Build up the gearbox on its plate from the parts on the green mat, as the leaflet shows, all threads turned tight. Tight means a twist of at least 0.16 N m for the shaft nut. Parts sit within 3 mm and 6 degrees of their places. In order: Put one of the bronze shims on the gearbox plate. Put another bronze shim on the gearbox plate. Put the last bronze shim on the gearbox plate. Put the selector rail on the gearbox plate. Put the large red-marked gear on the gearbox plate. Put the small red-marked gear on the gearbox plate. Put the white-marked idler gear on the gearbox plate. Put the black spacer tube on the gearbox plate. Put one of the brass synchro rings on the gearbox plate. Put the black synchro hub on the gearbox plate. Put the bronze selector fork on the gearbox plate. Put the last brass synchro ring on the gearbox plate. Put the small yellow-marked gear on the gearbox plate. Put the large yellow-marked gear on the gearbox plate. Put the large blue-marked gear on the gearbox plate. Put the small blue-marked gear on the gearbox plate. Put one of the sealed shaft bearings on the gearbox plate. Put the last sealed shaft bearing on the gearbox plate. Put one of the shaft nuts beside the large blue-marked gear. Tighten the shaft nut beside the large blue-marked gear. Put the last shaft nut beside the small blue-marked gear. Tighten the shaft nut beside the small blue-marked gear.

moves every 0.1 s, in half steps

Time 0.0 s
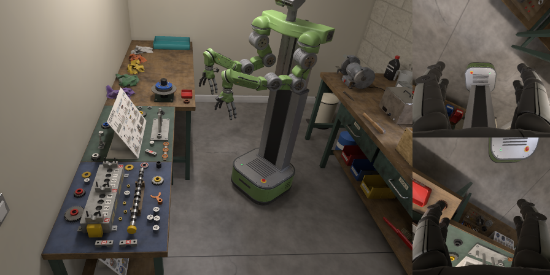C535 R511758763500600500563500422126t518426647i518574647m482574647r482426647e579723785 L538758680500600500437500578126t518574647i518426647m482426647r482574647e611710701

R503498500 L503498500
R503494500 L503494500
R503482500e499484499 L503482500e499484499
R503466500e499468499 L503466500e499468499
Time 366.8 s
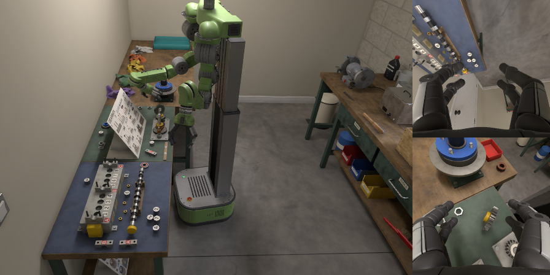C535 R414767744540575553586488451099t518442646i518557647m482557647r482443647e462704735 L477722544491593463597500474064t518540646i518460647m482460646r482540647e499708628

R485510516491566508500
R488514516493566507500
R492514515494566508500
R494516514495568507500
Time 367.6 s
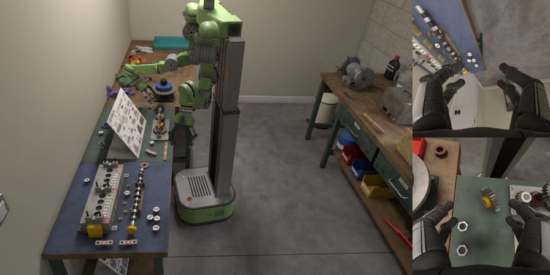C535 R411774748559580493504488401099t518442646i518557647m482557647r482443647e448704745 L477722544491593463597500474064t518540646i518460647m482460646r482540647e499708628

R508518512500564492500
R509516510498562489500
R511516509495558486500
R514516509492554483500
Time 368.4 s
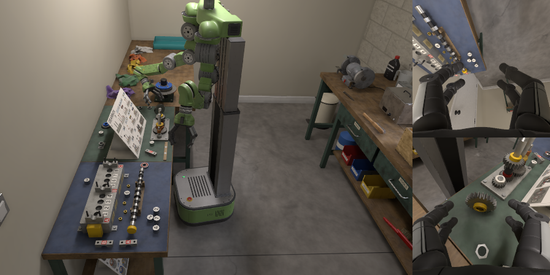C535 R416781749551560438428489431099t518442646i518557647m482557647r482443647e446707758 L477722544491592463597500474064t518540646i518460647m482460646r482540647e499708628

R518520499484532485500
R517520495486522491500
R510512496493512495500
hold
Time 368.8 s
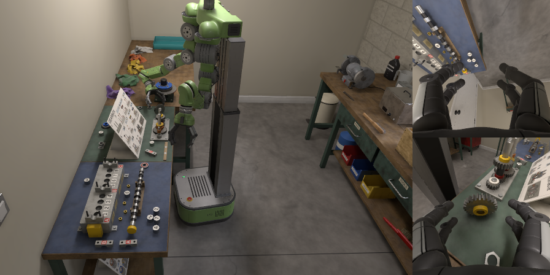C535 R418784748544551426418489443099t518442646i518557647m482557647r482443647e446711762 L477722544491592463597500475064t518540646i518460647m482460646r482540647e499708628

hold
R506514492
R512530484
R515536481
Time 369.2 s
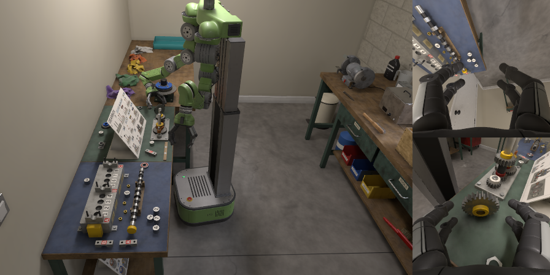C535 R420789746545551426419489443099t518442646i518557647m482557647r482443647e447714761 L477722544491592463597500474064t518540646i518460647m482460646r482540647e499708628

R514534482500500503500
R509528486
R506520489
R505510493
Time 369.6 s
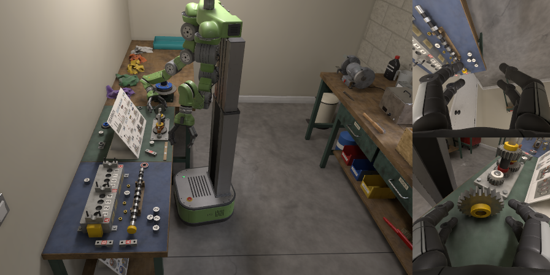C535 R421794743544551426419488443099t518442646i518557647m482557647r482443647e449718759 L477722544491592463597500474064t518540646i518460647m482460646r482540647e499708628

hold
hold
hold
R503498503t500505500i500495500m500496500r500504500
R501498504t500510500i500489500m500490500r500510500
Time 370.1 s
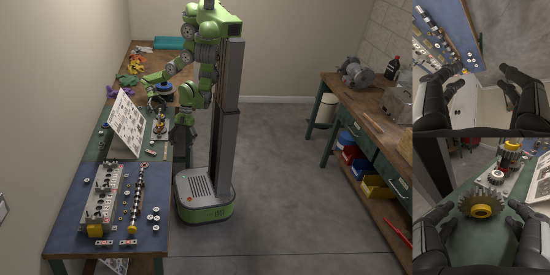C535 R421794743544551426419488443094t518445646i518555647m482555647r482445647e450718759 L477722544491592463597500474064t518540646i518460647m482460646r482540647e499708628

Rt500511500i500488500m500489500r500511500
Rt500508500i500488500m500489500r500511500
Rt500505500i500500499m500489500r500511500
Rt500493500i500501500m500489500r500511500
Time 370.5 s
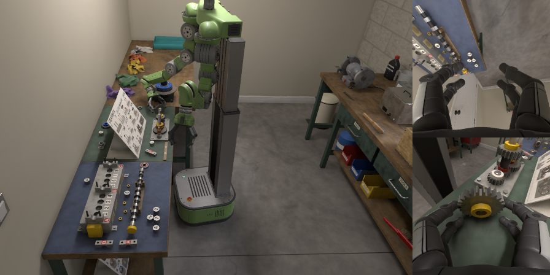C535 R421794743544551426419488443080t518452647i518549646m482542647r482459647e449718759 L477722544491592463597500474064t518540646i518460647m482460646r482540647e499708628

Rm500488500r500512500
Rm500488500r500512500
Rm500488500r500512500
Rm500487500r500513500
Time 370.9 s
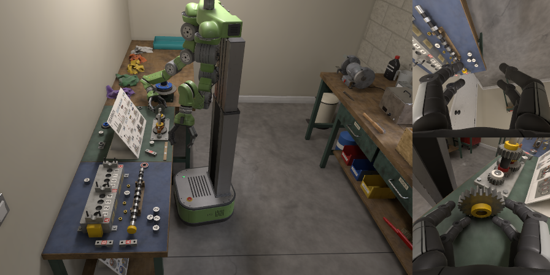C535 R421794743544551426419488443088t518445647i518549647m482528647r482472647e449718759 L477722544491592463597500474064t518540646i518460647m482460646r482540647e499708628

Rt500513500i500489500m500491497r500510497
Rt500531497i500464494m500472488r500528488
Rt500545490i500445482m500458474r500542474
Rt500544487i500441476m500459473r500540473
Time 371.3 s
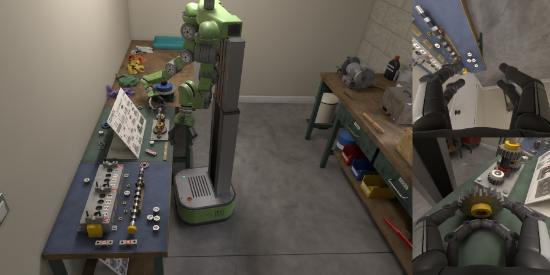C535 R421794743544551426419488443074t518455646i518545646m482505638r482495638e449718759 L477722544491592463597500474064t518540646i518460647m482460646r482540647e499708628

Rt500546486i500438474m500470481r500529481
Rr500529481
hold
Rm500470479r500530479
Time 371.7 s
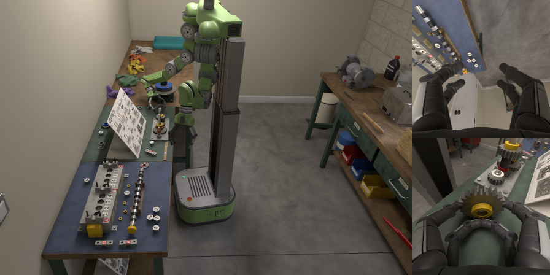C535 R421794743544551426419488443073t518456646i518545646m482505640r482495639e449718759 L477722544491592463597500474064t518540646i518460647m482460646r482540647e499708628

hold
hold
R503496500
R503492500
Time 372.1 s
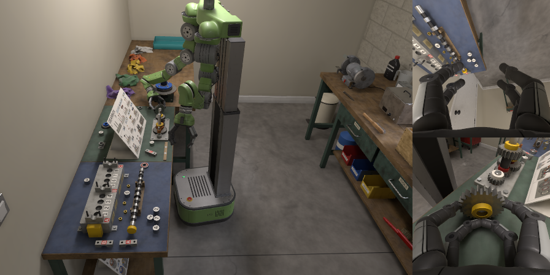C535 R421794743544552427419488443073t518456646i518545646m482504640r482495639e449718759 L477722544491592463597500474064t518540646i518460647m482460646r482540647e499708628

R501486499
R500482500
R500486500
R501490501
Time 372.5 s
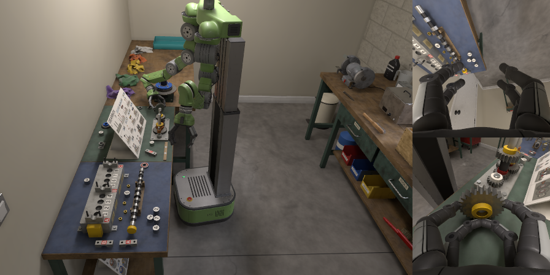C535 R421792743544552427419488443073t518456646i518545646m482504640r482495639e451717759 L477722544491592463597500474064t518540646i518460647m482460646r482540647e499708628

hold
hold
R501490499
R501480499
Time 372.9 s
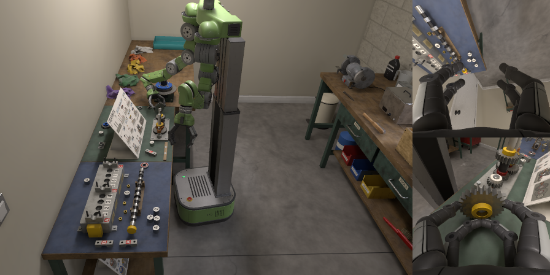C535 R421790743544552426419488443073t518456646i518545646m482504640r482495639e451717758 L476722544491592463597499474064t518540646i518460647m482460646r482540647e499708628

R499466496501500501500
R492454491504498502500
R480448475511496506500
R469444460518494511500
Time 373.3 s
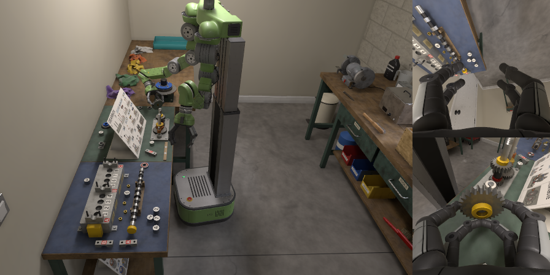C535 R418781740543558431420489441073t518456646i518545646m482504640r482495639e454713755 L477722544491592463597499475064t518540646i518460647m482460646r482540647e499708628

R463442450521492514500
R463444447522492515500
R467446443522492518500
R470446441522492518500
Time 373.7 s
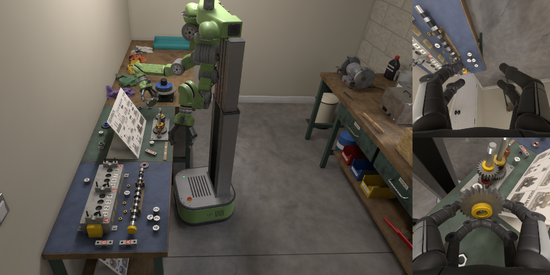C535 R410770728539574446426491434073t518456646i518545646m482504640r482495639e459712747 L476722544491592463597499475064t518540646i518460647m482460646r482540647e499708628

R476444438522492518500
R482444435522494521500
R493446433522494521500
R505446434520494519500
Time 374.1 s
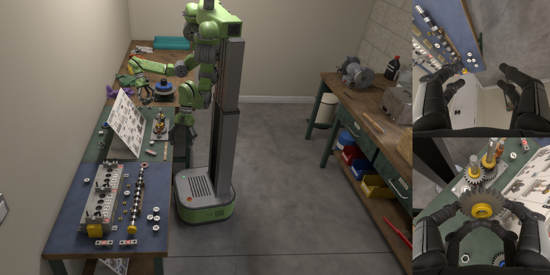C535 R406759714529588463431493428073t518456646i518545646m482504640r482495639e464713742 L476722544491592463597499475064t518540646i518460647m482460646r482540647e499708628

R515446433519496518500
R524450435519498518500
R534454437520500519500
R544458438520502519500
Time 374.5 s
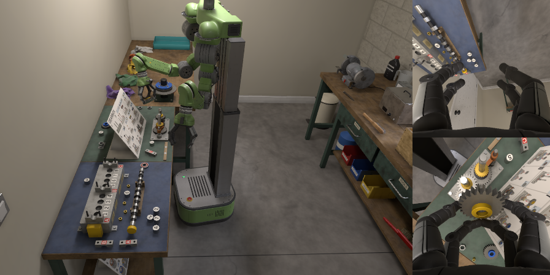C535 R411750700516596479432495427073t518456646i518545646m482504640r482495639e470713739 L477722544491593463597499475064t518540646i518460647m482460646r482540647e499708628

R550466442522506521500
R549474447523510522500
R546486453524512521500
R542494460523514520500
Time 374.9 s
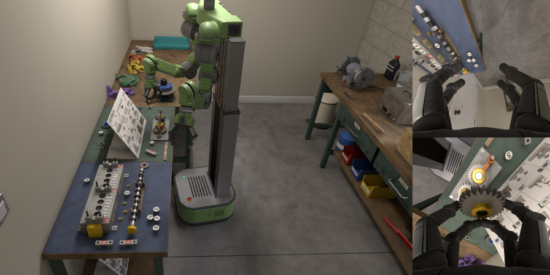C535 R421746689499600497427497431073t518456646i518545646m482504640r482495639e475713738 L477722544491593463597500475064t518540646i518460647m482460646r482540647e499708628

R537500466523516520500
R534504472525516518500
R529510476523516517500i499439474
R528514477523516517500
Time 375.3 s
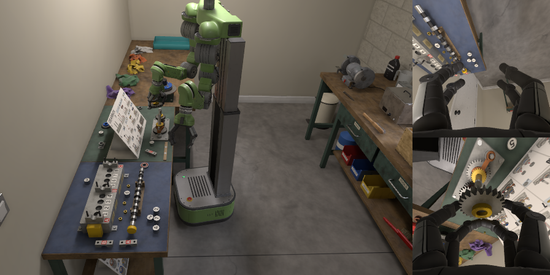C535 R427748683486598517420498441073t518456646i518545646m482504640r482495639e476712735 L477722544491593463597500475064t518540646i518460647m482460646r482540647e499708628

R527518479525516515500
R525520483523516514500
R519524488519514512500
R515524492512510508500
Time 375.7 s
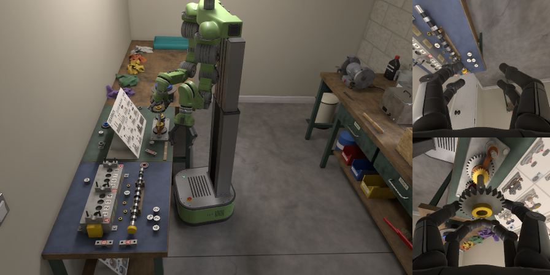C535 R431754680479591535414500450073t518456646i518545646m482504640r482495639e475708728 L477722544491593463597500475064t518540646i518460647m482460646r482540647e499708628

R507514496506504503500
Re500474494
Re501472499
R501496504500500500500
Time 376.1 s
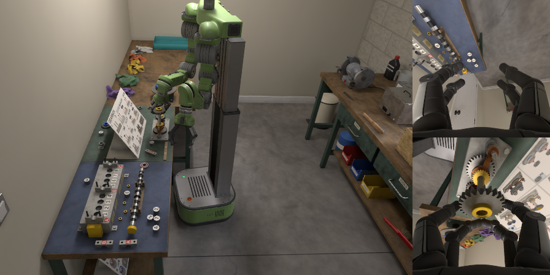C535 R431755679479590537413500451073t518456646i518545646m482504640r482495639e474708727 L477722544491593463597500474064t518540646i518460647m482460646r482540647e499708628

R503496503
hold
R501498501499502501500
R501502501501508501500
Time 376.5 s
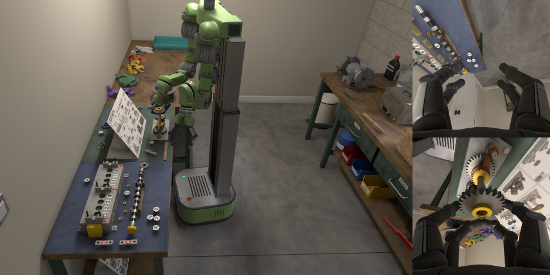C535 R431755679479590538412499452073t518456646i518545646m482504640r482495639e474708727 L477722544491593463597500474064t518540646i518460647m482460646r482540647e499708628

R503506503501516501500
R503508503501524501500
R503510503504526502500
R501512501503520500500
